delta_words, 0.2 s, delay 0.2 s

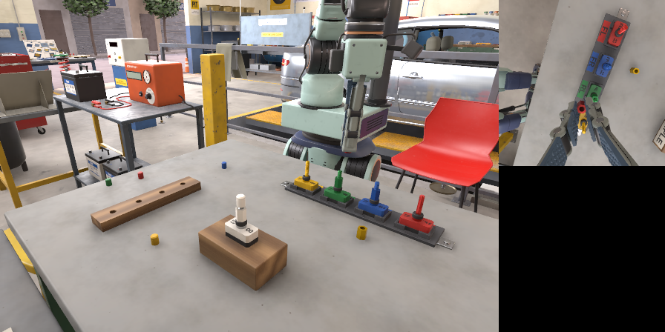R 193 192 576, -1 100 0, -14 0 -99, 13. Base. Camera 1201, 0 39 92, 100 1 0

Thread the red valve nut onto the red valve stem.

R right 56 up 16 near 78 ccw 39 tipright 1 close 13
